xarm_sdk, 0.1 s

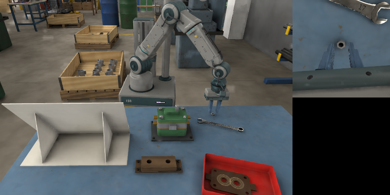R 316 413 33, 0 -1 -100, 11 -99 1, 26. Base. Camera 1234 164 635, -86 -10 -51, -11 99 -1
arm.set_servo_cartesian([315.7, 413.3, 32.7, 179.6, 0.0, 6.2])
arm.set_gripper_position(203)
base.move(0.0, 0.0, 0.0)

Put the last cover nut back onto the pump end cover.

arm.set_servo_cartesian([315.0, 412.8, 18.5, 179.6, -0.1, 6.2])
base.move(0.1, 0.0, 0.0)
